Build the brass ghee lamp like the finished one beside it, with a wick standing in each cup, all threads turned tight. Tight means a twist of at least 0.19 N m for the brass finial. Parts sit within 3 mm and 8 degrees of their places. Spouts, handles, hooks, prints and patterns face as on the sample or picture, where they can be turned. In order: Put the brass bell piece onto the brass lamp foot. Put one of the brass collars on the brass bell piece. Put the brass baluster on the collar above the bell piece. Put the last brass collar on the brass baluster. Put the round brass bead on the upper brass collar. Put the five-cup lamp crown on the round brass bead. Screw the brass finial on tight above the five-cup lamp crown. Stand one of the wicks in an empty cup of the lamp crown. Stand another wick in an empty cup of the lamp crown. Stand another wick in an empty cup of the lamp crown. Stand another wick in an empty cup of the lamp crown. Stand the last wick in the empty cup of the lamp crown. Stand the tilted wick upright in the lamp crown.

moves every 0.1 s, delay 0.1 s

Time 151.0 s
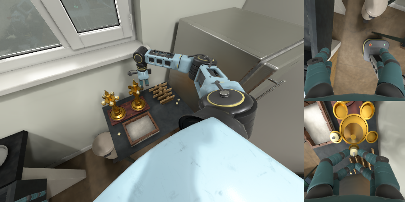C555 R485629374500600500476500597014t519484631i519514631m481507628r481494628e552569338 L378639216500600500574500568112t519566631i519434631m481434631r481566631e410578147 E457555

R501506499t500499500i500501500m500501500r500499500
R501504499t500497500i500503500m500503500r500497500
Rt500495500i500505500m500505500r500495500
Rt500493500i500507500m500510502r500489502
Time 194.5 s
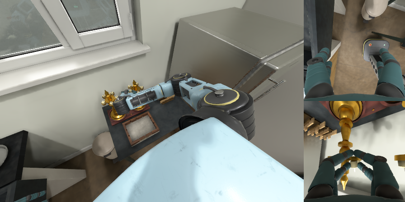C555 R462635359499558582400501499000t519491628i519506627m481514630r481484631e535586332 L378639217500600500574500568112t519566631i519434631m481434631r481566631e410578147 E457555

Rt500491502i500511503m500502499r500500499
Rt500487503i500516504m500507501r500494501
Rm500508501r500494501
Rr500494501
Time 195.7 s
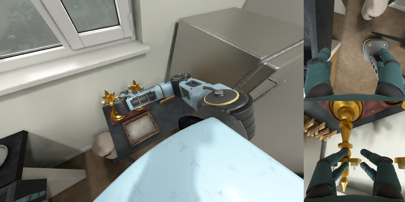C555 R462636359499558582400501498027t519478631i519522631m481522631r481477631e535586332 L378639217500600500574500568112t519566631i519434631m481434631r481566631e410578147 E457555

R502489482
R503484475
R503482471
R503481471
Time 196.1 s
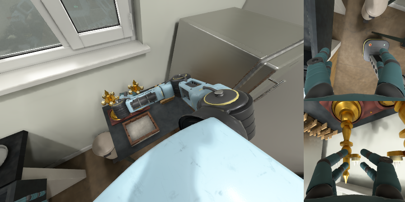C555 R462632352498557582400500498028t519478631i519522631m481522631r481477631e534587332 L378639216500600500574500568112t519566631i519434631m481434631r481566631e410578147 E457555

R502482477500500500500
R502483485499499500500t500494500i500506500m500505500r500495500
R505487499499496500500t500489500i500511500m500511500r500490500
R512492511498492500500
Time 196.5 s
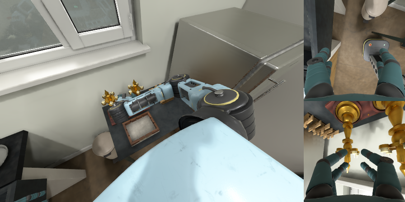C555 R463626345497558582400500497033t519475631i519524631m481525631r481475631e533587332 L378639217500600500574500568112t519566631i519434631m481434631r481566631e410578147 E457555

R526499520497487499500e546478512
R541506522496483499500r500497500e565471509
R556511517495479499500m500501500e584461502
R565513510494477499500
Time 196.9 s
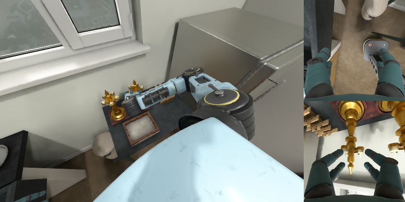C555 R472626351485561578402500481049t519467631i519532631m481533631r481468631e547581335 L378639216500600500574500568112t519566631i519434631m481434631r481566631e410578147 E457555

R570513502494476498500
R570511496495476497500
R569510491495477497500
R566509488495479497500
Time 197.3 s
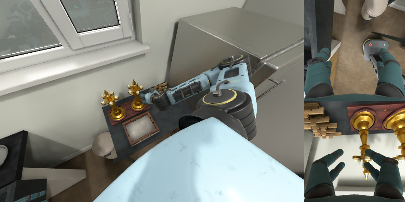C555 R495631351465566566412500453049t519467631i519533631m481533631r481468631e578563329 L377638216500600500574500568112t519566631i519434631m481434631r481566631e409578147 E457555

R560507487496483497500
R551504487497487498500
R537502490
R524502493499497499500
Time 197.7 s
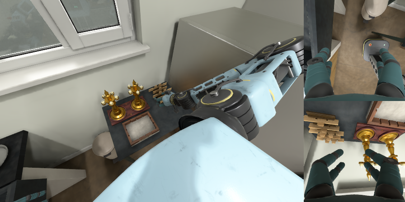C555 R513633347455570556422500437049t519467631i519533631m481533631r481467631e593542315 L377638217500600500574500568112t519566631i519434631m481434631r481566631e409578148 E457555

R513501496
hold
hold
hold
